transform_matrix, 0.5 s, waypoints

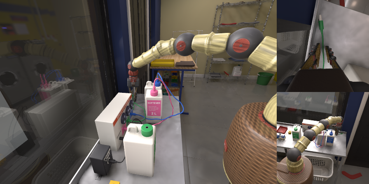R 828 -251 21, 5 4 -100, -87 -49 -6, 20. Camera 383 574 539, 39 -81 -44, -91 -41 -5
matrix: 0.490 -0.870 0.053 0.828 -0.872 -0.489 0.038 -0.251 -0.007 -0.065 -0.998 0.021; gripper: 0.020

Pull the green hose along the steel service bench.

matrix: 0.490 -0.870 0.055 0.828 -0.872 -0.489 0.039 -0.251 -0.007 -0.067 -0.998 0.021; gripper: 0.000
